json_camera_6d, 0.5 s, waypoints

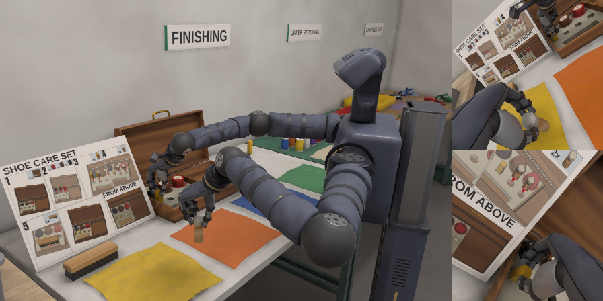R -237 142 1410, -3 94 33, -77 -23 60, 15, tips 15 30 124, 24 60 125, 5 61 124, -10 43 56, -22 42 51. L -73 185 1063, -2 94 33, 84 20 -51, 20, tips 15 -27 124, 24 -63 125, 6 -63 125, -10 -43 56, -22 -42 51. Base. Camera 680, 3 -94 -33
{"right": {"position": [-0.237, 0.142, 1.410], "rotation": [-0.640, 0.235, -0.731, -0.768, -0.230, 0.598], "gripper": 0.015, "thumb": [0.015, 0.030, 0.124], "index": [0.024, 0.060, 0.125], "middle": [0.005, 0.061, 0.124], "ring": [-0.010, 0.043, 0.056], "little": [-0.022, 0.042, 0.051]}, "left": {"position": [-0.073, 0.185, 1.063], "rotation": [0.543, -0.269, 0.796, 0.840, 0.200, -0.505], "gripper": 0.020, "thumb": [0.015, -0.027, 0.124], "index": [0.024, -0.063, 0.125], "middle": [0.006, -0.063, 0.125], "ring": [-0.010, -0.043, 0.056], "little": [-0.022, -0.042, 0.051]}, "base": [0.000, 0.000, 0.000]}

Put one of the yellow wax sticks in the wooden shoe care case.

{"right": {"position": [-0.237, 0.145, 1.412], "rotation": [-0.640, 0.231, -0.733, -0.767, -0.237, 0.596], "gripper": 0.001, "thumb": [0.017, 0.044, 0.120], "index": [0.023, 0.054, 0.123], "middle": [0.005, 0.055, 0.122], "ring": [-0.010, 0.043, 0.056], "little": [-0.021, 0.041, 0.051]}, "left": {"position": [-0.073, 0.185, 1.063], "rotation": [0.549, -0.260, 0.794, 0.835, 0.199, -0.513], "gripper": 0.005, "thumb": [0.017, -0.040, 0.121], "index": [0.023, -0.056, 0.123], "middle": [0.007, -0.058, 0.123], "ring": [-0.010, -0.043, 0.056], "little": [-0.021, -0.042, 0.051]}, "base": [0.000, 0.000, 0.000]}
